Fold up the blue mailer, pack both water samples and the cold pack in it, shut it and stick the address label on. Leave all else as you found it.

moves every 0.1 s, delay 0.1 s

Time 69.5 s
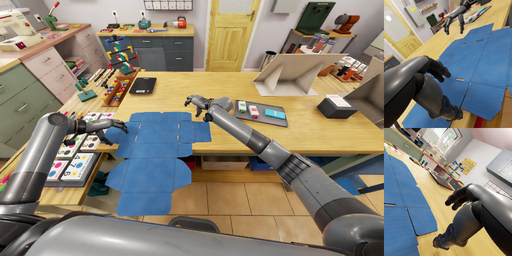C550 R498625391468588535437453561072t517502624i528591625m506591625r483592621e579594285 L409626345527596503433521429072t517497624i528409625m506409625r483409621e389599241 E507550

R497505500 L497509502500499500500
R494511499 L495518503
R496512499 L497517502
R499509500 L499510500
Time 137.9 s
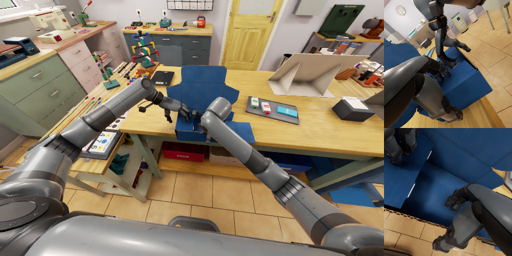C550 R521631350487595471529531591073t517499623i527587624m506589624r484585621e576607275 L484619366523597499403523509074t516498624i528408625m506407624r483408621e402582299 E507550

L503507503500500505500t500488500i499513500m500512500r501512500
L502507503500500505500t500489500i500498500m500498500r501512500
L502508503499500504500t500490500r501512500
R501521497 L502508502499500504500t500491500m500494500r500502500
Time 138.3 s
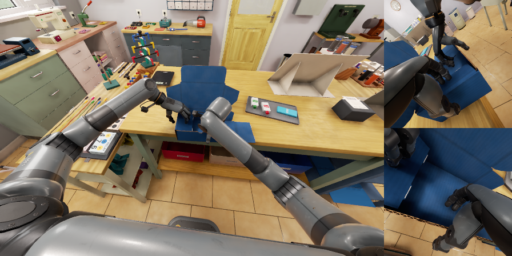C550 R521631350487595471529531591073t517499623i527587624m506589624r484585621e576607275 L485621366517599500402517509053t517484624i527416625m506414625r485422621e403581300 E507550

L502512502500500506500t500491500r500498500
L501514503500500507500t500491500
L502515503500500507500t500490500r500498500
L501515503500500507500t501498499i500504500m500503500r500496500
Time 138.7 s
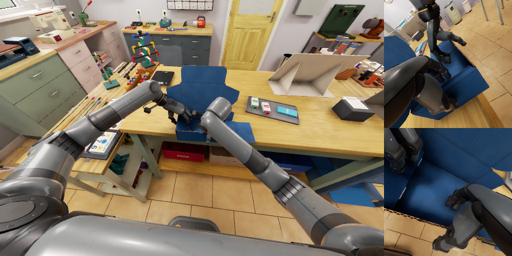C550 R521631349487595471529531591073t517499623i527587624m506589624r484585621e576607275 L485625365509600500401509509046t517474624i527412625m506410625r485422621e405581301 E507550

L501513503500500507500t501498499i499506500m500504500r500497500
L500511503499500507500t501498499i499507500m500504500r500499500
L499510504500500506500t500498499
L498509504500500506500t500498499m500502499
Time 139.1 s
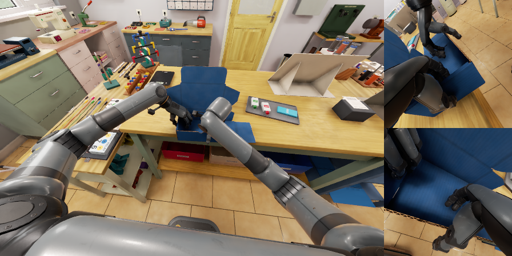C550 R521631349487595471529531591073t517499623i527587624m506589624r484585621e576607275 L485629365499600501400499509038t517470623i527418625m506414625r484419621e406580302 E507550

L499508504500500507500i500503500m500502500r500501500
L499508504500500507500t500499500e503494505
L500508503500500507500m500501500
L500507503500500506500t500499500m500501500r500501500
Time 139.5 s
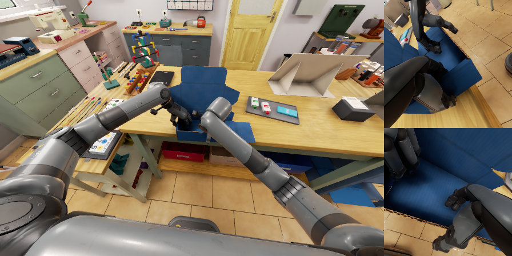C550 R521631349487595471529531591073t517499623i527587624m506589624r484585621e576607275 L484631365491600501401490509035t517469622i527420624m506416625r484420621e407579304 E507550

L500505503t500499500i500502500m500501500
Lt500499500m500501500
R500502503500500500500 L500502503t500499500r500501500
hold
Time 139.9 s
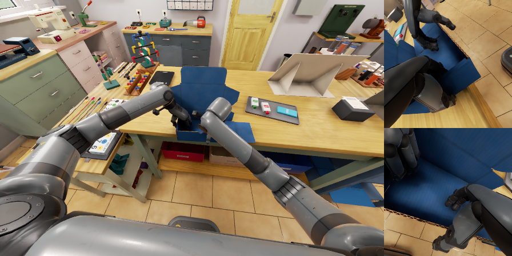C550 R521631349487595471529531591073t517499623i527587624m506589624r484585621e576607275 L484632365485599502402485509033t517468622i527420624m506417624r485421621e408578305 E507550

L500502503t500499500i500502500m500501500
R500503500t500502500i500499500m500499500r500498500 Lt500497500i500502500r500501500
Lt500496499i500503500m500502500
R501507499498500500500 L501501499t500495499i500504500r500501500
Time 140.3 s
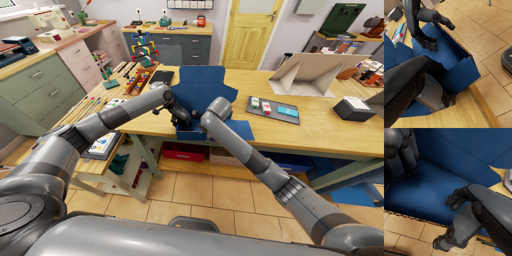C550 R521631349487595472529530591074t517500623i528591625m506590624r484585621e576607273 L484632365485599501402485509032t517468622i526421624m506417624r485421621e408578304 E507550

R502516496495500500500 L501502498t500494498i500505500m500502500r500502500
R502524492493500501500 L501501496500501501500t501492498m500502500
R502525492 Lt501491498i500505500m500502500r500502500
L501502501t501490497i500507499m500503499r500502500
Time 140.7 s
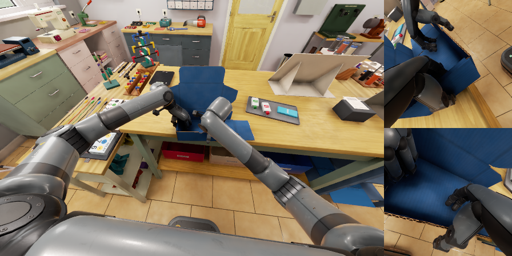C550 R521631350486595472528531591072t517500623i527589624m506588624r484584621e577607274 L484632364485599502402485510029t517467622i526422625m506420624r485423621e408579304 E507550

Lt501489497i499508499r500502500
Lt501488496i499509499m500503500r500502500
Lt501486496m500502500r500503500
R502523495490500500500 L500501502499498500500t501485495i499509499m500502500
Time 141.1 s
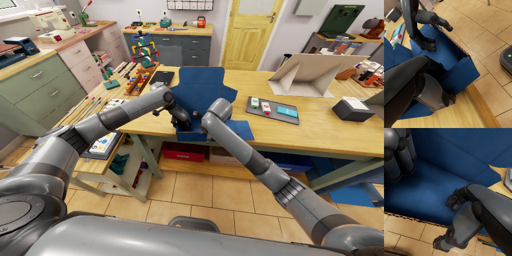C550 R521631350486595473528530591071t517500623i527588624m506588624r484584621e577607274 L484632364485599502402485510027t517466623i526423625m506423624r485425621e408579304 E507550

R502520496488500500500 L497501499499495499500t501484495i499510499m500502500r500503499
R502520496488500500500 L496501499500495496500t502484494i499511498m500503499r500503499
L496500501500498492500t503484494i499512498m500504499r500503499
R501520495 L496499502499499489500t503485494i499512497r500503500
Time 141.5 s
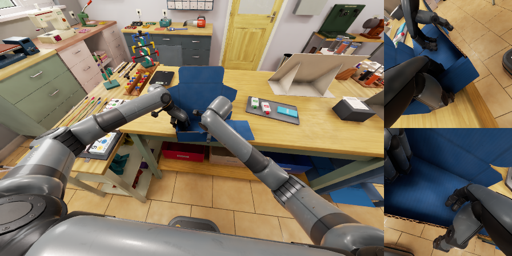C550 R521631349486594469528534590070t517500623i527587624m506587624r484584621e576607275 L482632362489599501401489504019t516461621i526426625m506425624r485428621e404579300 E507550

L497499502499500488500t503486495m500503500r500503500
L498498503500500488500t503486495i499511498m500503500r500504500
L497498503500500489500t503486495i499511498r500504499
L498498502499500491500t503485494i499511498m500503500r500504499
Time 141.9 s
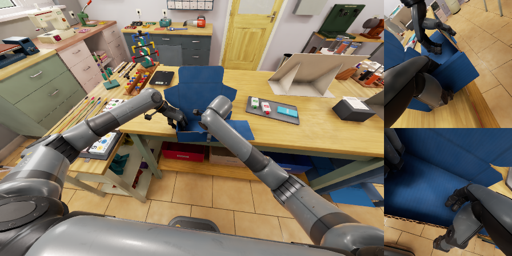C550 R521631350486594469528534590070t516500623i527586624m506587624r484584621e576607275 L481632362506600500400506504011t517457621i526430624m506429623r485431621e400582296 E507550

Lt503483492i499513496m500504499r500505499
L501499503500500502500t503483492i499514496m500504499
L503502503500500507500t503481491m500504499r500502500
L503504502500500511500i499512497r500502500
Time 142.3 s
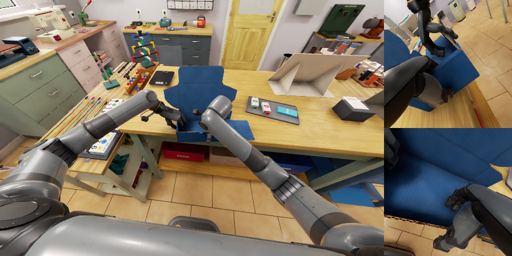C550 R521631350486594468528534590070t516500623i527586624m506587624r484584621e576607275 L481632363509600500401509504005t518454620i525434624m506432623r486434620e401582296 E507550

L503507502500500513500t503480490i499513496
R501520495 L503510502500500513500t504479489i499514496m500503499r500503500
L502512502499500513500t504477489i499514496
L502515502499500513500t504476488i499515496m500503500
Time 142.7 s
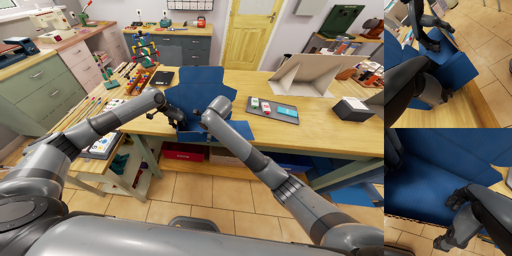C550 R521631350486594468528534590070t516501623i527587624m506587624r484584621e576607276 L481632363494600502400494504004t517454621i525434623m506433622r486434620e403580300 E507550

L501518502499500514500t504475487m500503500r500503499
L500519502499500512500t504473485m500503500r500503499
Lt505472484i499516495m500504499r500504499
hold
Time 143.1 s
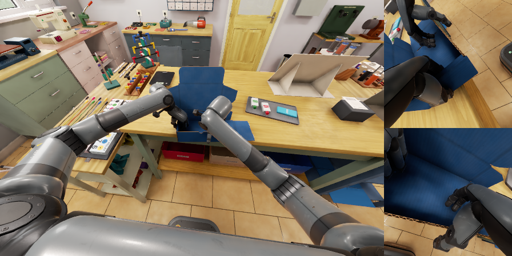C550 R521631350486594468528534590070t517501623i527587624m506588624r484584621e576607276 L482632364478597503403478504004t517455621i525435623m506434622r486435620e407578305 E507550

hold
R500519496492502500500 L498518504498502502500
R498518495492505500500 L498517506498504502500
R497517494492506501500 L497515507498505502500
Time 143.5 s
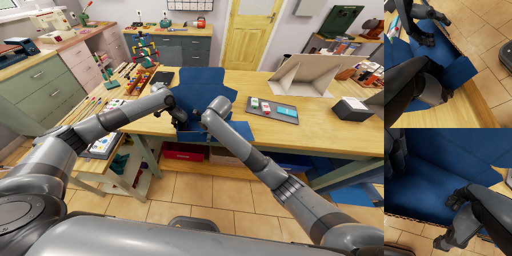C550 R521631350486594468531535589070t517501623i527587624m506588624r484584621e575607276 L482632364478597504403478506004t517455621i525435623m506435622r486436620e407578305 E507550

R497516495493505501500 L497514508498506502500
R496516495493505500500 L497513509498506502500
R496515495493505500500 L497513508498505502500
hold
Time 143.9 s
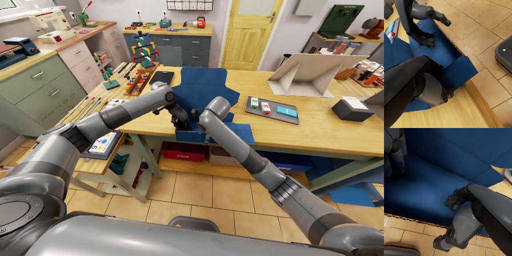C550 R520631347483593469538535586070t517501623i527587624m506588624r484584621e573608275 L482632366478598505404478515004t517455621i525435623m506434622r486436620e409577306 E507550

R499515497494501501500 L497512504499501502500
hold
L497513503
L497512503t503478488i499512496m500503499r500503499
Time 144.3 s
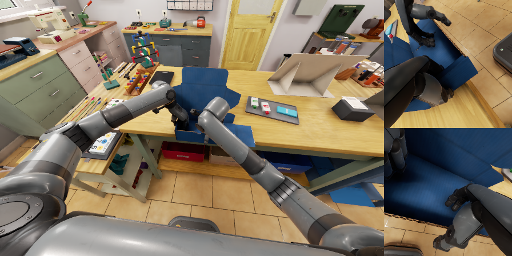C550 R519631347482593469539536585070t517501623i527588624m506588624r484584621e573608275 L482632366478597505404478517004t517455621i525435623m506434622r486436620e410577307 E507550

L497509503499499499500t501492497i500504499m500501500r500501500
L497505503498499495500t500501500i500499500m500499500r500499500
L498501503498499493500t500501500i500499500m500499500r500499500
L499497503498499493500t500502500i500498500m500498500r500498500
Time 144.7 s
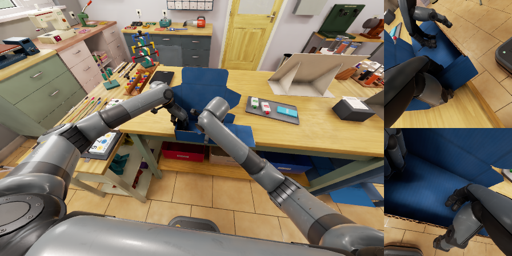C550 R519631347482593469540536585070t517501623i527587624m506588624r484584621e573608274 L482632366485599503402485516008t517457622i525433624m506433623r486434621e408578304 E507550

L500494502498499492500t500502500i500498500m500498500r500498500
L500490501498499492500t500508500i501494500m500494500r499494500
L500476502499498494500t500523501i501488501m500488501r499489500e491491498
L501461503499497495500t500528501i502484501m500483502r499487501
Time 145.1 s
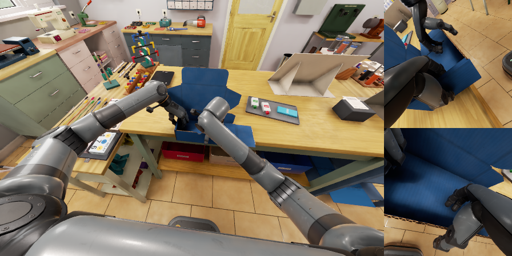C550 R519631347482593469540536585070t516501623i527586624m506588624r484584621e573608274 L482625365496600501401496514023t517466622i526426624m506427623r485428621e405577303 E507550

L511461502499496497500t500521501i501489501m500488502r499490500
L523471501499495498500i500495500m500495500r500496500
L536486501499495500500i500501500m500501500
L543500501500496501500i500503500m500503500
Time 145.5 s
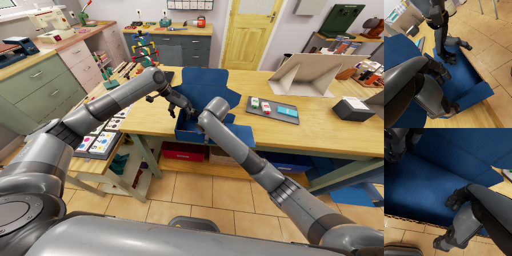C550 R519631347482593469540536585070t516501623i527587624m506588624r484584621e573608274 L491611365499600500400499508055t517487623i527416625m506416624r484419621e407574306 E507550

L532522502500497501500m500503500
L516541502500499501500i500502500
L504551502
L500550502
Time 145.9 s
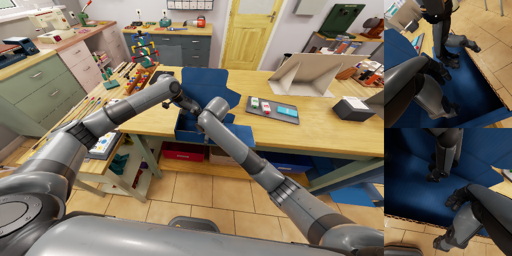C550 R519631347482593469540536585070t517501623i527586624m506588624r484584621e573608274 L500622365497600500400497505052t517487623i527419625m506418624r484419621e413577308 E507550

L499537501e502510495
L500521501
L500513502
L499514502
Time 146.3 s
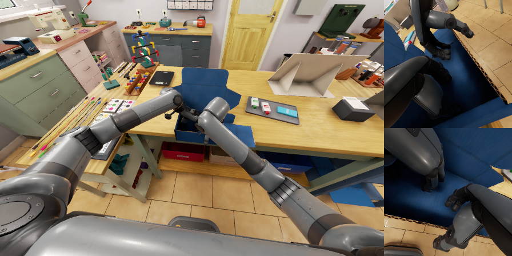C550 R519631347482593469540536585070t517501623i527587624m506588624r484584621e573608274 L500635365498600501400498505051t517487623i527420624m506419624r484419621e415583306 E507550

L498514502m500500501
Li500498501m500499501
hold
Li500497501
R499513498495500500500 Lm500498501
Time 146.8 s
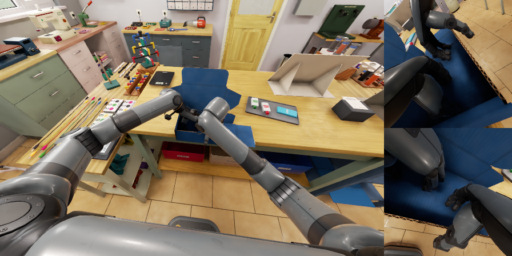C550 R519631347482593469540536585070t517501623i527587624m506588624r484584621e573608275 L501635365500600501400500506050t517488623i526421624m506420624r484419621e415583306 E507550

R499505496502500497500 L497515502i500496501
R500497494509498494500
R509491495513494496500t500501500i500501500m500502500r499508500 L497516502499499502500
R518490496515490499500i500502500 L497517502i500496501m500498501
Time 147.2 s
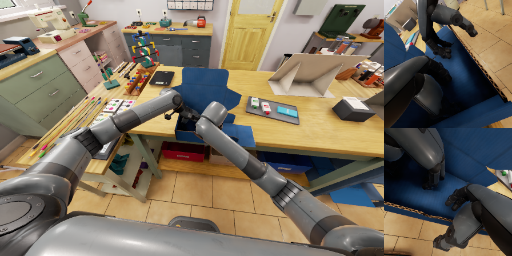C550 R521629344489598482538521590071t517502623i527590625m506589624r484585621e578609271 L501635365501600501400501506050t517487623i527420625m506419624r484419621e415583306 E507550

R525493496515487502500m500502500 Lt499501501i500496501m500498501
R528496496513485504500i500501500e542496464 L498518501i500495501
R532498497514486505500e543493457 L498519501499500502500
R536499499515489506500e540491449 L498520501m500497501
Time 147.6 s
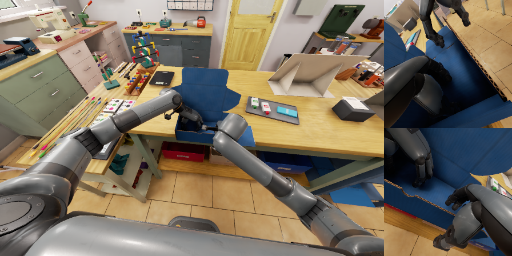C550 R532626342487599502519500598072t517503623i528591625m506591624r483591621e595608255 L501635365501600500400501506050t517487624i526421625m506420625r484419621e415583306 E507550

R541500501516493507500e534490444 L497521501
R543501506516497507500e525490447 L497522501500500501500i501494500
R531501518510503505500e508497476 Lt499502500
R515501530504509502500e493505509 Li501493500
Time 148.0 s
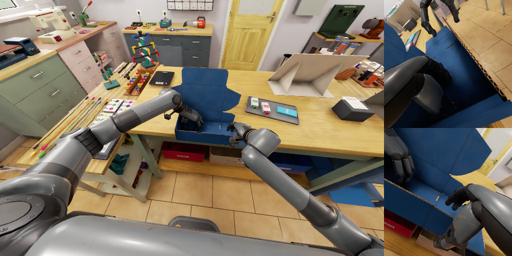C550 R548625345478595523516481597072t517503623i528591625m506591624r483591621e604604237 L500635366501600502400501506050t517487624i526421625m506419625r484419621e415583307 E507550

R502501536501514500500
R495502534499516500500
R488502528499517500500 Li501492500
R481502522500518500500t502501501 Lt498502500m500497501
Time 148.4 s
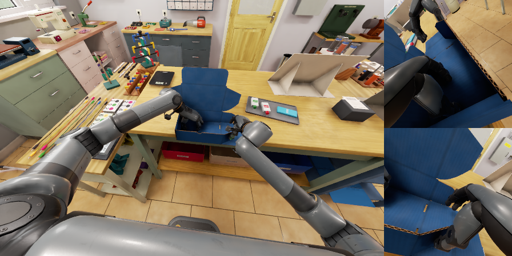C550 R549624356482595526533481592073t515501623i528591625m506591624r483591621e598608245 L501635366501600501400501506051t518487624i527421625m506419625r484419621e415583306 E507550

R474501514500518500500t503501501 Lm500496501
R469502506500517500500 Li501491501
R468502497500514499500
R471503491500510499500t503499500
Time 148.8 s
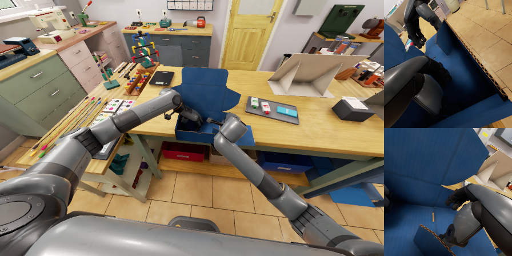C550 R537624358490595531557480580071t517504624i528591625m506591624r483591621e581614257 L501635366501600501400501506051t518487623i527420625m506419625r484419621e415583306 E507550

R482503493 Lt497502500
R494503499499502500500 Li501491500
Lt497503501
Rt500497499 Lt497504501
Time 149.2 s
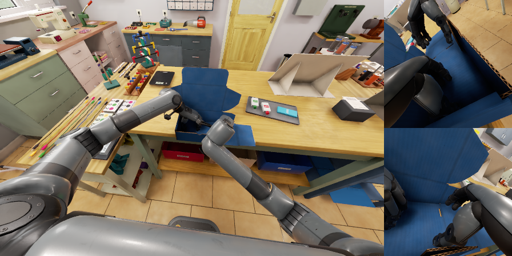C550 R532624356492595531561480577071t518504624i528591625m506591624r483591621e577616258 L500635366501600501400501506051t517486623i527420625m506418625r484419621e415583306 E507550

R502503505500498500500t499500499i500496500m500497500r500498500
R516505510499490501500t498506499i499491500m500491500r501492500e522494493 Lm500497501
R532507515498482503500t498512500i499487500m500488500r501489500e538488486
R544506512498478506500t499513500i499488500m500488500r501489500e546484477 L498521501m500498501
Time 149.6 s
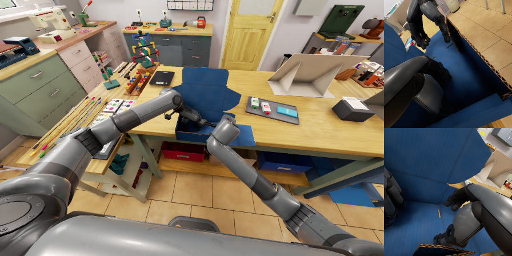C550 R536625358488595529553481583062t517507623i527585625m506586624r484587621e582615257 L501635366500600502400500505052t517486624i527417625m506418625r484419621e415583306 E507550

R547504506497478508500t500511500i499488500m500488500r501488500e546481473 Lt496505500i500495500
R544502506495479509500t500509500i500495500m500495500r501490500e542476481
R539502510494479509500t500502500i500495500m500495500r500495500e537471493
R535503515493479508500t500502500m500497500r500497500 L497520501i500495501
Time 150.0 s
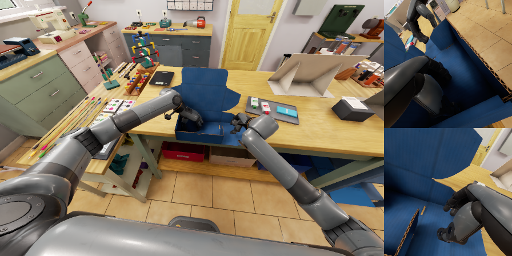C550 R556626360467593516521491597036t517521623i526573625m506574624r485572621e603603248 L501635366500600502400500505052t517487624i527417625m506419625r484419621e415583306 E507550

R532503520492481507500t500498500i500499500m500500501 Li500496501
R526503532493485506500t500507499i500497500m500499500
R514505540495490504500t500501500i500499500
R489505534497495502500t500505499i500497499m500497499
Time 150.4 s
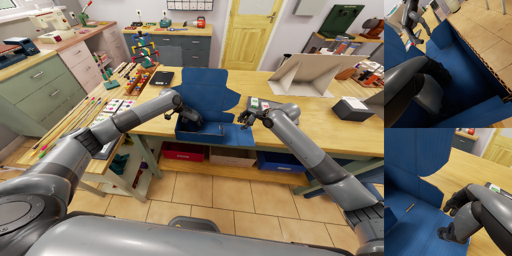C550 R566626370458591499499500600031t517523623i526570625m506572625r485571621e608593259 L501635366501600501400501505053t517488624i527418625m506419625r484419621e415583306 E507550

R468505519499499500500t500500501i500501500m500499500 Li500496500
R469503496502500496500
R477502477504500493500 Lt496503499m500497500
R481502471506500492500t500499500i500501500 L497519500499500501500
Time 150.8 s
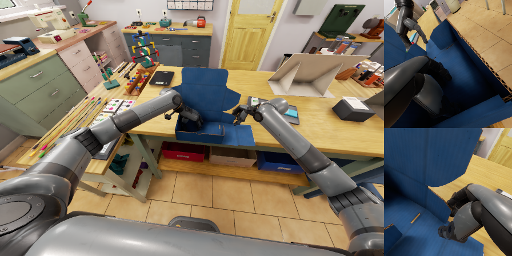C550 R556626371461592500497499600031t517523624i526571625m506571624r485571621e605595263 L501635365501600501400501505053t517488624i527418625m506419625r484419621e415583306 E507550

R477501474507500492500 L497519500
R471501481507501491500i500499500 Lt496502500
R466501487508501490500 L496519500
R464501497508501489500i500497500 Li500496500
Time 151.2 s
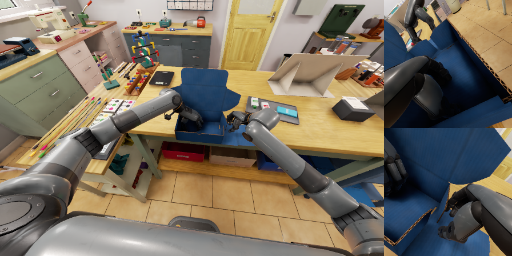C550 R544626359476596513498487599032t517523624i526573625m506571625r485571621e603601253 L501635365501600501400501505054t517488623i527418625m506418624r484419621e415583306 E507550

R465501507507501489500i500497500 Lm500498501
R467501517507501491500 Li500497500
R473502523506501493500 Lt496501501
R484503517504501496500 Lm500499501
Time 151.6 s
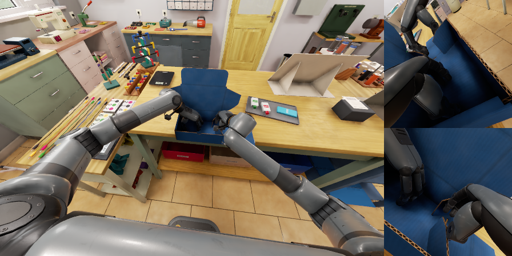C550 R531625364490597523498476597031t517522624i526569625m506570625r485571621e593606262 L501635365501600501400501504054t516488623i527418624m506418624r484419621e415583306 E507550

hold
Ri500501500 Lt498501500i500499500
Rt501501500m500501500 Lt500496499i500502500m500501500
Lt501491499i500505500m500502500
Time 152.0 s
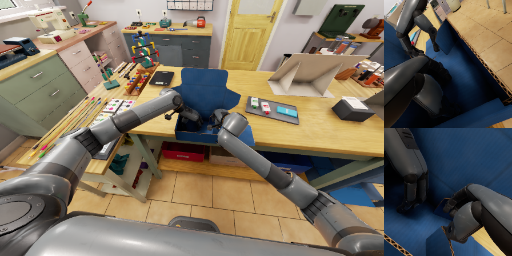C550 R529625365491596525498475597031t517523624i526570625m506570624r485571621e592606263 L501635366501600502400500504054t517488624i527419624m506418624r484419621e414583306 E507550

Lt501489499i500506500m500503500
R500503505 Lt501490500i500505500
R501505506 Lt500492500m500502500
Lt500493500i500504500
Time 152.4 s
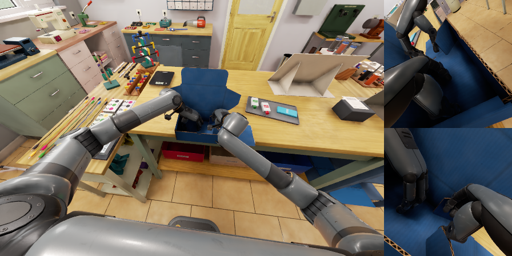C550 R529626366491596525498475597030t517523624i526570625m506570624r485571621e592606263 L501635366501600501400501505053t517488623i527418624m506419624r484419621e415583306 E507550

Lt500494500
Rm500502501 Lt500495500i500503500
Lt500496500
R501500500499500500500t499496500i500503500m500505500r500503500 Lt500497500i500502500
R508489487498499502500t499489500i501509500m500511500r499508500 Lm500500501
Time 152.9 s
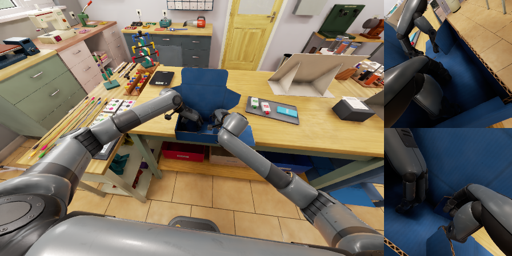C550 R530626365491596525498475597032t517523624i526571625m506572625r485572621e592606262 L501635365501600501400501505053t517489623i527418624m506419624r484419621e415583306 E507550

R516476476498499504500t499482499i501514500m500516499r499512500
R522470477500502505500t500481499i502517500m500518499r499514500e523492479
R525471484503507506500m500509500r499511500
R529481491505511506500t501495500i501506500m500503500
